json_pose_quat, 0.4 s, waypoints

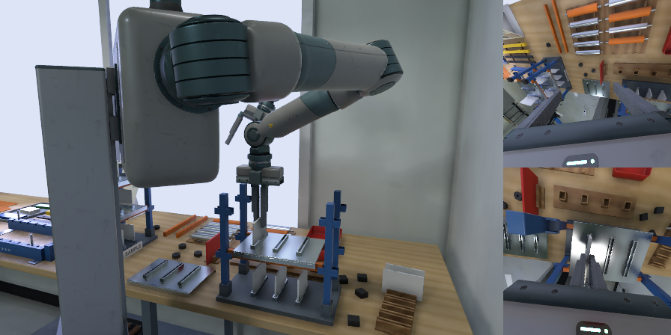R 326 152 1019, 0 0 -100, 71 -70 0, 9. L 415 501 1194, -51 2 -86, 65 -64 -41, 128. Base. Camera -71 -712 1342, 39 91 -17, 92 -40 0
{"right": {"position": [0.326, 0.152, 1.019], "rotation": [0.001, -0.923, -0.385, -0.003], "gripper": 0.009}, "left": {"position": [0.415, 0.501, 1.194], "rotation": [0.122, -0.874, -0.408, 0.236], "gripper": 0.128}, "base": [0.000, 0.000, 0.000]}

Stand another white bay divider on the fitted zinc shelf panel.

{"right": {"position": [0.342, 0.137, 1.070], "rotation": [0.001, -0.912, -0.410, -0.002], "gripper": 0.026}}
